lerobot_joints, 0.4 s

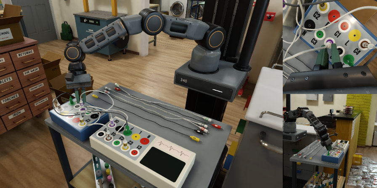R joints 37 68 47 30 67 -99, 617 -305 930, 30 36 -89, 76 -65 -1, 11. Torso joints 558. Base. Camera 1004 283 1372, -69 -50 -53, -59 81 1
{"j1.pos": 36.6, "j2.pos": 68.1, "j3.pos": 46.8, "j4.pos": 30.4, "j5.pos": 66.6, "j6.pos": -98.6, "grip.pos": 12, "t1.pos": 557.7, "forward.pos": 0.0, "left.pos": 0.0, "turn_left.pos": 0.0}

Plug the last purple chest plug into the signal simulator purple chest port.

{"j1.pos": 36.6, "j2.pos": 69.6, "j3.pos": 46.0, "j4.pos": 30.5, "j5.pos": 66.0, "j6.pos": -98.9, "grip.pos": 8, "t1.pos": 557.6, "forward.pos": 0.0, "left.pos": 0.0, "turn_left.pos": 0.0}
